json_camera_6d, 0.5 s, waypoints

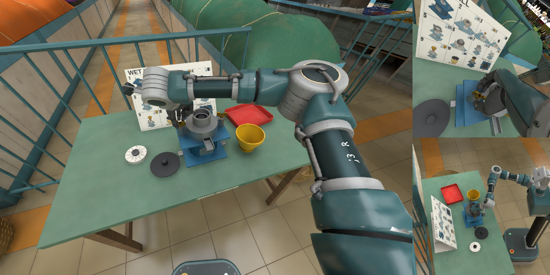R -102 -60 564, 0 68 74, 23 -72 66, 28, tips 15 25 124, 23 68 126, 6 67 125, -10 40 66, -22 39 60. Base. Head -3 47. Camera 571, 0 -67 -74
{"arm": {"position": [-0.102, -0.060, 0.564], "rotation": [-0.974, -0.166, 0.154, 0.227, -0.717, 0.660], "gripper": 0.028, "thumb": [0.015, 0.025, 0.124], "index": [0.023, 0.068, 0.126], "middle": [0.006, 0.067, 0.125], "ring": [-0.010, 0.040, 0.066], "little": [-0.022, 0.039, 0.060]}, "base": [0.000, 0.000, 0.000], "head": [-0.060, 0.828]}

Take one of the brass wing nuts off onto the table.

{"arm": {"position": [-0.102, -0.055, 0.570], "rotation": [-0.975, -0.164, 0.153, 0.224, -0.717, 0.660], "gripper": 0.024, "thumb": [0.015, 0.027, 0.124], "index": [0.024, 0.067, 0.125], "middle": [0.006, 0.067, 0.125], "ring": [-0.010, 0.040, 0.066], "little": [-0.021, 0.039, 0.060]}, "base": [0.000, 0.000, 0.000], "head": [-0.062, 0.827]}
